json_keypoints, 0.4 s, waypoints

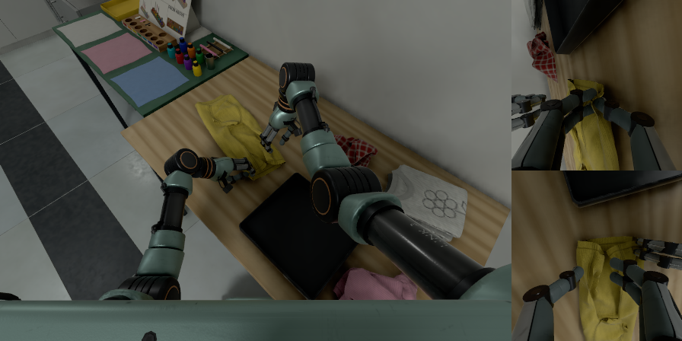R 611 -65 889, -9 15 -98, -52 83 18, 37, tips 0 -28 146, 12 26 147, -12 26 147. L 540 24 828, 30 -71 -64, -25 59 -77, 0, tips 0 5 141, 12 -8 145, -12 -7 145. Base. Head 0 57. Camera 124 0 1499, 54 0 -84, 0 -100 0
{"right": {"points": [622.0, -82.8, 1007.6, 626.1, -88.4, 884.4, 596.5, -40.9, 894.5], "thumb": [0.0, -27.5, 145.7], "index": [11.5, 26.5, 147.1], "middle": [-11.5, 26.5, 147.0]}, "left": {"points": [504.9, 108.9, 904.8, 537.9, 29.9, 820.1, 542.9, 18.1, 835.4], "thumb": [0.0, 4.8, 141.5], "index": [11.5, -8.0, 145.1], "middle": [-11.5, -7.1, 144.6]}, "base": [0.0, 0.0, 0.000], "head": [-0.001, 1.002]}

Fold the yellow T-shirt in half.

{"right": {"points": [617.4, -83.9, 988.0, 624.0, -94.4, 865.3, 594.7, -46.4, 872.8], "thumb": [0.0, -28.0, 145.7], "index": [11.5, 26.6, 147.1], "middle": [-11.5, 26.3, 147.0]}, "left": {"points": [505.1, 109.0, 904.6, 538.2, 30.0, 819.9, 543.1, 18.1, 835.2], "thumb": [0.0, -12.2, 131.4], "index": [11.5, 8.9, 136.8], "middle": [-11.5, 8.3, 137.3]}}
